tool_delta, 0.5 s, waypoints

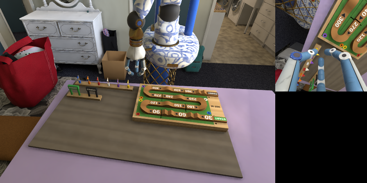R -7 466 703, -1 100 0, -15 0 -99, 22, tips 0 -19 147, 16 9 146, -16 9 146. Base. Camera 594, 0 65 76, 100 0 0

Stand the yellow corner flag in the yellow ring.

R460497531500500501501t500500500i500500500m500500500 B500500500
